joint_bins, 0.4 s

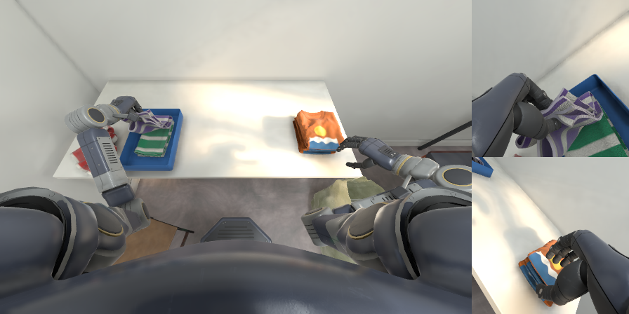R joints 47 17 22 106 60 -115 -67, 359 -387 177, 32 18 -93, 81 46 37, 44, tips 15 17 125, 21 76 125, 4 76 126, -13 77 122, -28 79 109. L joints 51 28 -24 93 33 -68 -22, 560 397 166, 29 0 -96, -96 0 -29, 6, tips 14 -31 126, 19 -52 126, 3 -51 126, -13 -48 122, -28 -49 110. Torso joints 624. Base. Head 0 62. Camera 97 0 666, 47 0 -88, 0 -100 0

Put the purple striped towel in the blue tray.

128 128 128 128 128 128 128 118 128 128 128 128 128 128 128 128 128 128 128 128 128 128 128 138 106 130 139 132 133 111 0 128 128 128 128 128 128 128 128 128 128 128 128 128 128 128 128 128 128 128 128 128
